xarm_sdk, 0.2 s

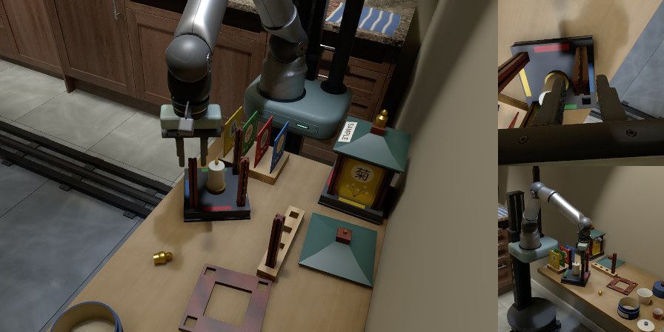R 600 0 171, -1 1 -100, 52 -85 -1, 33. Camera 1120 321 686, -71 -27 -65, -41 91 8
arm.set_servo_cartesian([599.6, 0.0, 171.4, -179.5, 0.0, 31.5])
arm.set_gripper_position(252)

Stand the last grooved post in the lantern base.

arm.set_servo_cartesian([605.3, 12.1, 207.8, -179.5, 0.0, 31.0])
